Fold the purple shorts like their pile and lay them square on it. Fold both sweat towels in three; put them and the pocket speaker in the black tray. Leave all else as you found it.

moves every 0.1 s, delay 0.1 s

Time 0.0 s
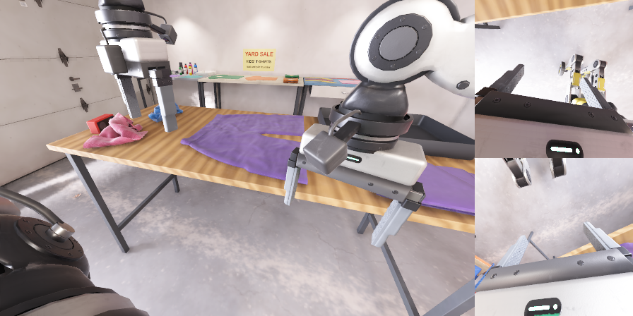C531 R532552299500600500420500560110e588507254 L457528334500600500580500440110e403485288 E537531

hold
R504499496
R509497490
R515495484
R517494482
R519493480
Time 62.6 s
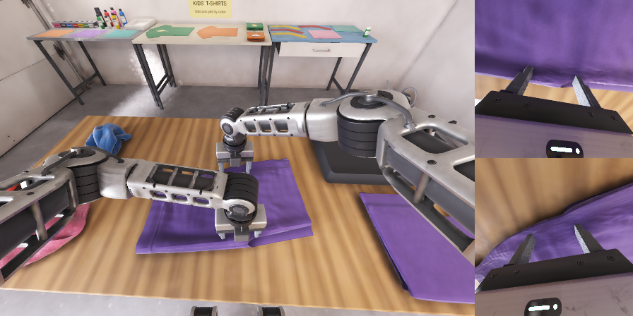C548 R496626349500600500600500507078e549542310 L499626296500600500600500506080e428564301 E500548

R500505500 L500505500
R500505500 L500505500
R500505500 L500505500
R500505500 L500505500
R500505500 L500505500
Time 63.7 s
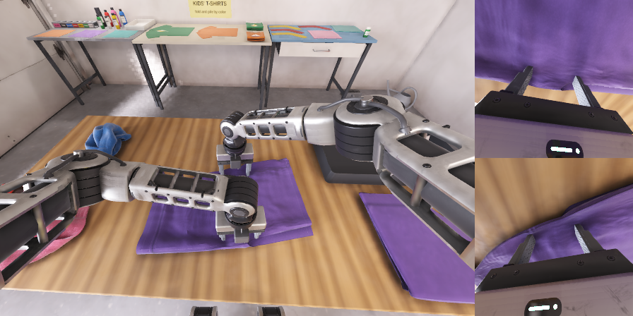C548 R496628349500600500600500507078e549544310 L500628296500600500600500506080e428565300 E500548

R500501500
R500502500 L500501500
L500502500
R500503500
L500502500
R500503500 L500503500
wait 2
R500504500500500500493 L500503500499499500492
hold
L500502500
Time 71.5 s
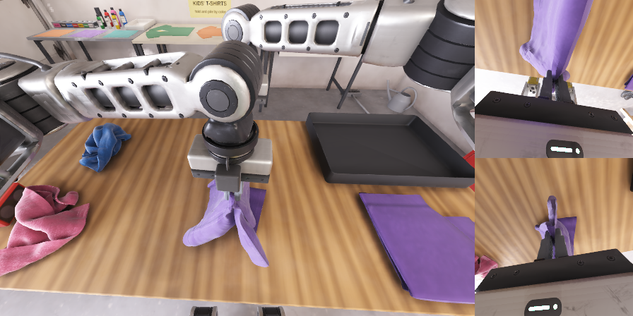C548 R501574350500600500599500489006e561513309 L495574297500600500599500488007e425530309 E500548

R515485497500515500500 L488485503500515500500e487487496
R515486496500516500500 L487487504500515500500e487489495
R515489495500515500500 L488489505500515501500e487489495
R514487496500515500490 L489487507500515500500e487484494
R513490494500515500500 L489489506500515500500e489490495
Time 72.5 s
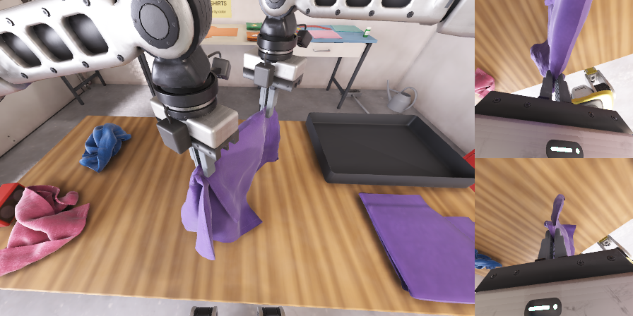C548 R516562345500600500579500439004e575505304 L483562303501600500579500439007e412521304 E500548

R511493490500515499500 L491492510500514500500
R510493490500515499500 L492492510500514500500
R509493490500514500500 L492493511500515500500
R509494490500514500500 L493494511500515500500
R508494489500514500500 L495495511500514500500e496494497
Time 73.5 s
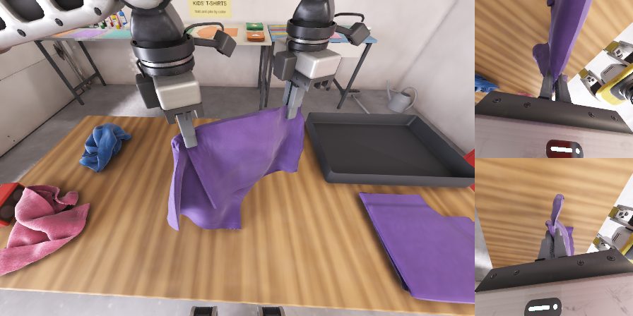C548 R525555334500600500537500407004e587499296 L476555314500600500536500407007e407515301 E500548

R504497489500512500500e506493493 L498497511500512500500
R503498490500512500500e505495494 L498497511500512500500
R502499490500511500500 L499498510500511500500e502496500
R502499490500511500500 L500498509500510500500e500490498
R502498491500510500500 L500498509500510500500e501492499
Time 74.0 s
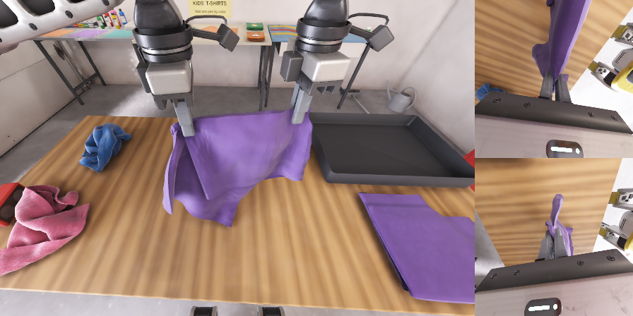C548 R527554328500600500515500401004e590497293 L475554320500600499515499401007e407515301 E500548

R502499491500509500500 L500499509501510500500
R501500492500509500500 L500500509501509500500
R501500493499508500500 L500500507500507500500
R501499496499505500500 L500499504500504500500
hold
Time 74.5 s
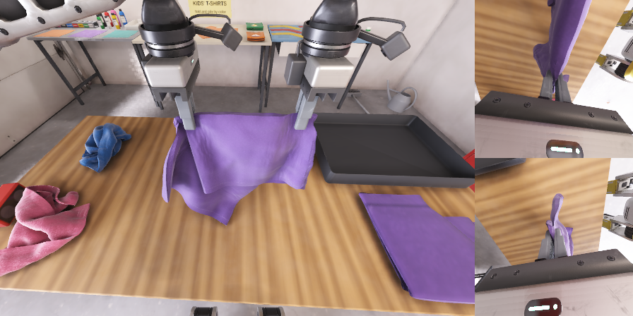C548 R528554324500600500498500400004e592496291 L475554324500600500498500400007e408514301 E500548

R500500499
hold
R500500500 L501499500
R506498504501500500500 L506498503
R512497508 L512497508
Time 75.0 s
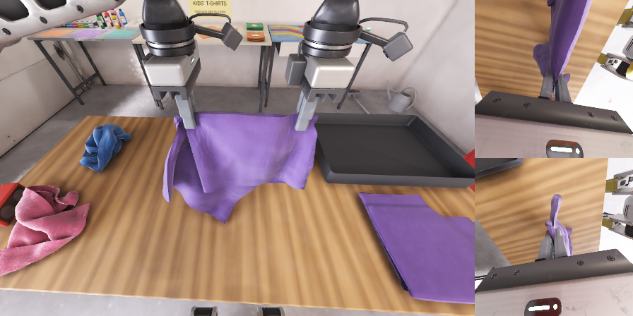C548 R528554323500600499497499400004e593496291 L475554325500600500497500400007e409514301 E500548

R516497510 L516496510500501501500
R517497511 L517496511
R518497511 L517497511
R518497511 L518497512
R518497512 L518497512
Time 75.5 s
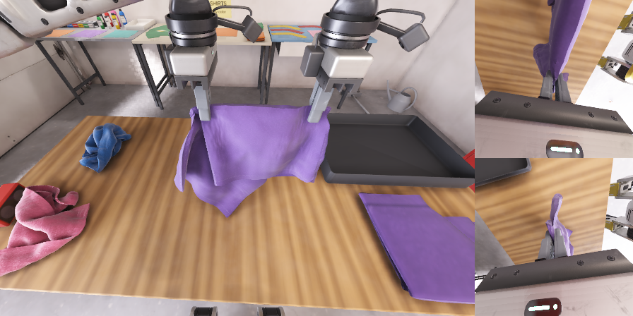C548 R536552328500600500497500400004e597497289 L483552330499600500496500400007e418513305 E500548

R518497513e505500495 L518497512
R519497513 L518497512
R518497512501500499500 L518497513
R517498512 L517497513
R517498513 L517497512
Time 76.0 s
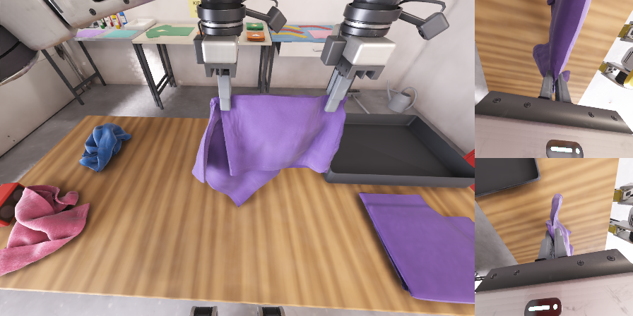C548 R546551335500600500497500400004e600498287 L493551337499600499496499400007e429512308 E500548

R516498512 L516498511e519495501
R515498511 L515498511
R513499510 L513498511
R512499509 L512498510
R510499508 L510499508
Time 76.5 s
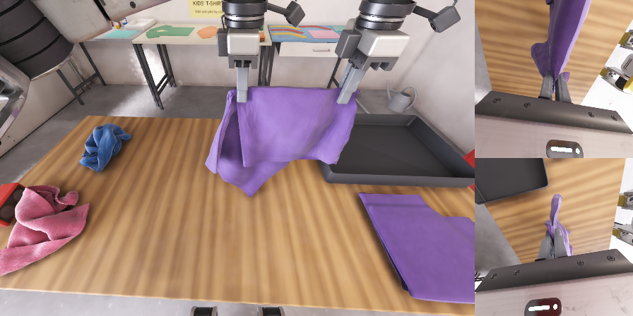C548 R554550341500600501497501400004e601500287 L501550343499600500496499400007e440510309 E500548

R508499507 L508499506
R506499505 L506499505
R504500503 L503500504
R501501501
R498503500 L498502500
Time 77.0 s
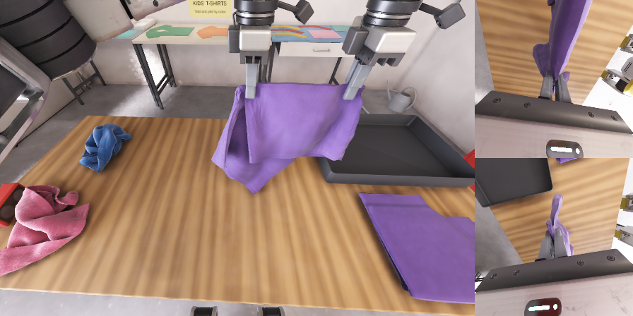C548 R558550344501600501497501400004e601501287 L505550346500600500496500400007e446510309 E500548

R494505499 L494505498
R491508498 L491508497
R488511497 L488511497
R486514497 L486514497
R484516496e495501505 L484516496
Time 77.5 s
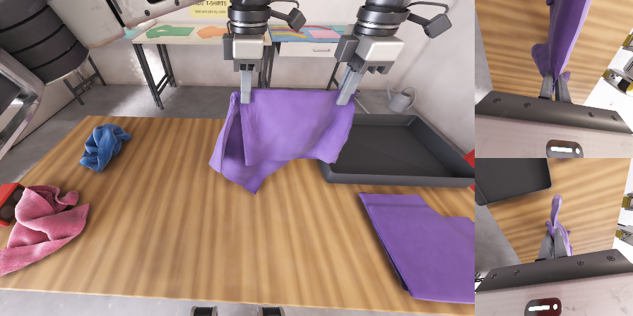C548 R555553344501600501497501400004e601502288 L502553345500600500496500400007e441512309 E500548

R482518495e494500505 L482517496
R482518495 L481518495
R481518495 L481518495
R481518495500500501500 L482518494e478507497
R482518494 L482517494
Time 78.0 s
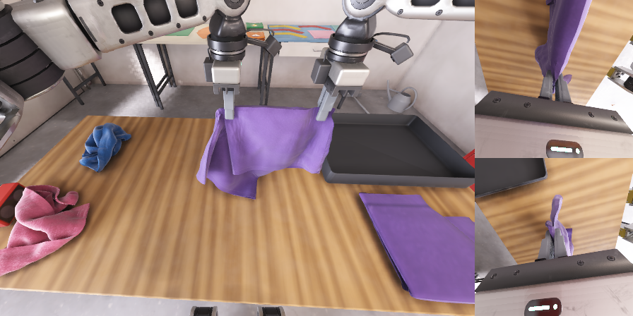C548 R545563341501600501497501400004e597503291 L492563343500600500496500400007e430518309 E500548

R483516493 L483515494
R484514494 L484514494
R485513494 L485513493
R486513493 L485512493
R486512491 L485512492
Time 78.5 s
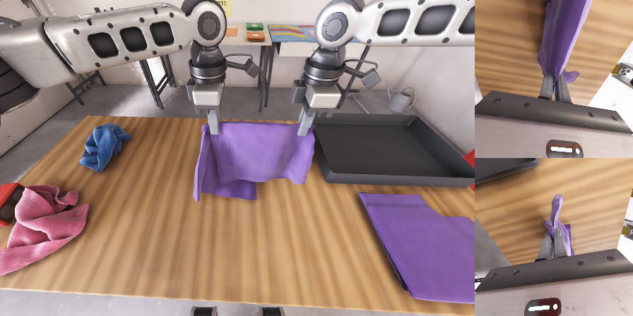C548 R536571338500600501497501400004e594506295 L483571340500600500496500400007e419522307 E500548

R486512491 L486512491
R486511491e492500505 L486511491
R486511490e491499505 L486511490
R487510490 L486511490
R487510490 L487510490
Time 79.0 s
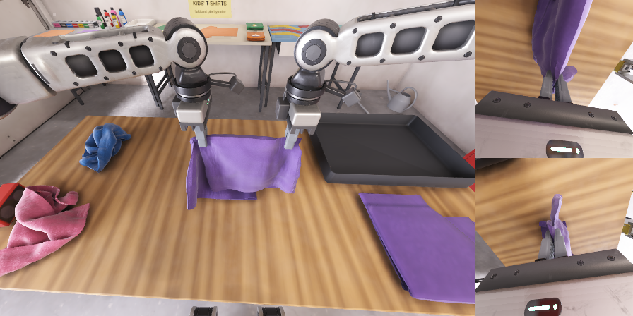C548 R529578333500600501497501400004e590506298 L476577335500600500496500400007e411525304 E500548

R488510489 L488509490
R488510489 L488509489
R488509489 L488509489
R489508490 L488508490
R490508491 L489508490
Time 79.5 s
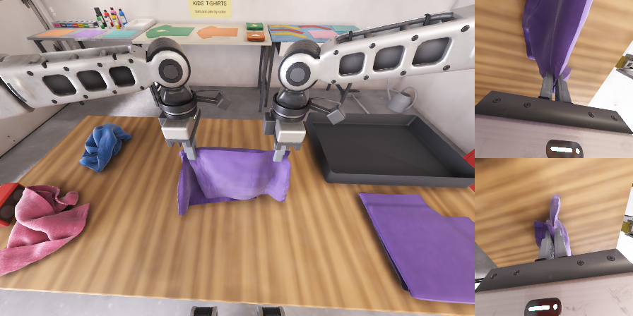C548 R522583328500600501497501400004e586508301 L469583329500600500496500400007e403528300 E500548

R490508491 L490507490e488499492
R490507491 L491507491
R491506491 L491506492
R492506492 L492506492
R493505493 L492505493
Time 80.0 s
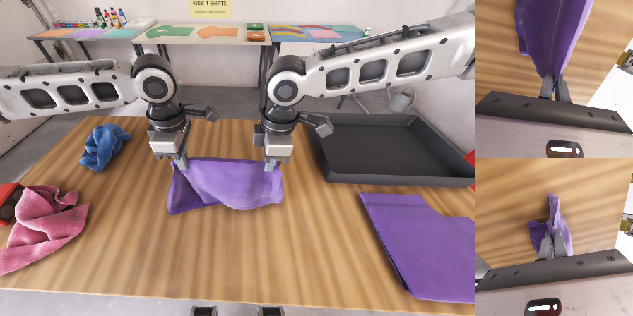C548 R517587323500600501497501400004e582509303 L464587325500600500496500400007e398529296 E500548

R496503495 L495503495
Re497496500
hold
R500500500
hold
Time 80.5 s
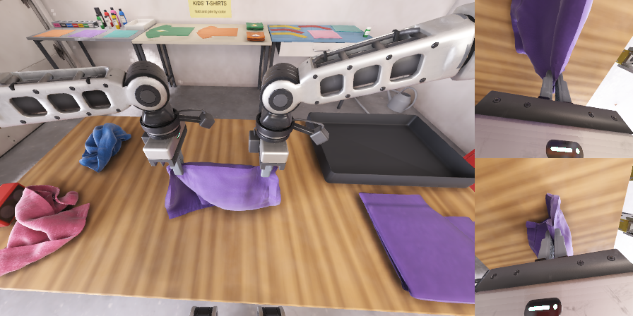C548 R515588321500600501497501400004e580508303 L462588322500600500496500400007e396529295 E500548

hold
R498503496 L498504496500499500500
R496507492499501500500 L496508491500499499500
R494510489 L494510488
R494511488 L494511488
R494513486 L493512486
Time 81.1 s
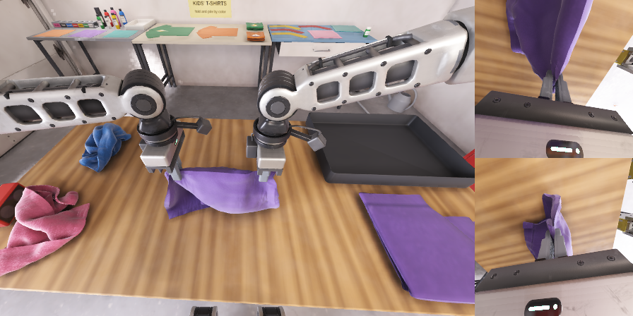C548 R513591318500600500496500400004e579510304 L460591319501600500497500400007e393531293 E500548

R493514484 L493513484
R493514483 L493514483
R493515482 L493515482
R493515481 L492515481
R493516480 L492516481
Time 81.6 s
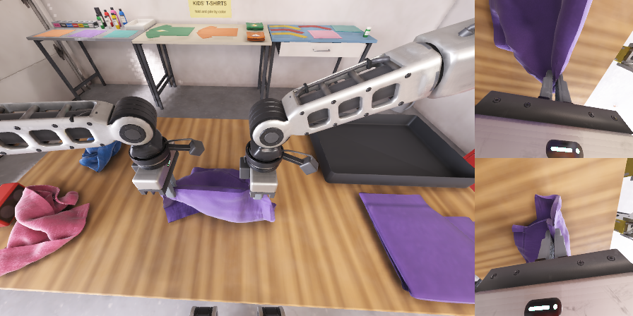C548 R510598310500600500496500400004e575513306 L457598311500600500497500400007e389534288 E500548

R493516480 L493516480
R493516480e486506505 L493516479
R494516479 L494516479
R494516479 L494516479
R495515479 L495515479
